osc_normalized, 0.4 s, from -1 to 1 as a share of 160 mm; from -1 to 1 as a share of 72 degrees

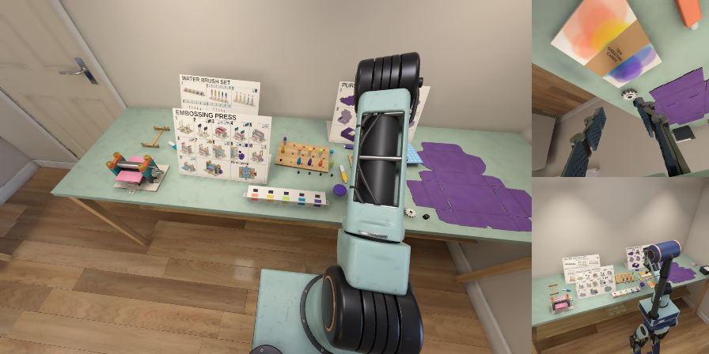R 443 -327 92, -29 -60 -75, 91 -40 -3, 58. Base. Head 6 53. Camera -6 143 754, 60 6 -80, 11 -99 0

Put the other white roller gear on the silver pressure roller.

[-0.031, -0.266, -0.189, -0.047, 0.006, -0.007, 0.17, 0.000, 0.000, 0.000, 0.000, 0.000]
